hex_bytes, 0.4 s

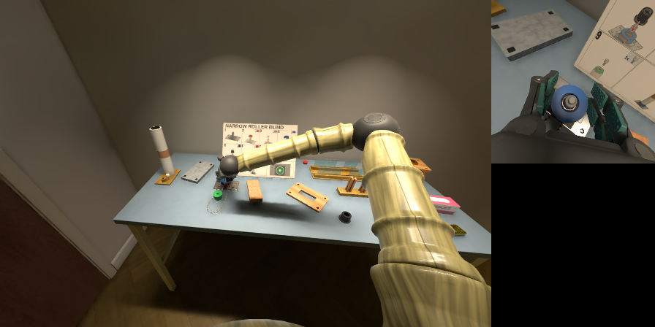R -108 544 690, -21 73 65, 96 1 30, 60. Head -11 34. Camera 608, 0 56 83, 100 0 0

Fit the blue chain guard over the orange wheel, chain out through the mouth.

75A8038B58008008008AA800800
